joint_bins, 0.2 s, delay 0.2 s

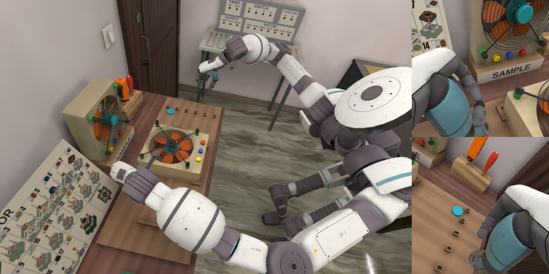R joints 152 88 -93 123 73 -87 53, 620 -490 1016, -1 -1 -100, 94 -35 0, 13, tips 22 34 153, 23 82 154, 9 54 93. L joints 122 22 -74 62 97 -58 22, 969 -50 936, -23 -45 -86, -91 41 3, 2, tips 24 -40 133, 27 -71 135, 9 -55 80. Torso joints 266. Base. Camera 860 443 1697, -20 -64 -74, -98 17 11

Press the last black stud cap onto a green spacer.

128 128 128 128 128 128 128 29 128 128 128 128 128 128 128 128 128 121 124 136 126 142 133 131 0 128 127 127 129 129 127 128 128 128 128 128 128 128
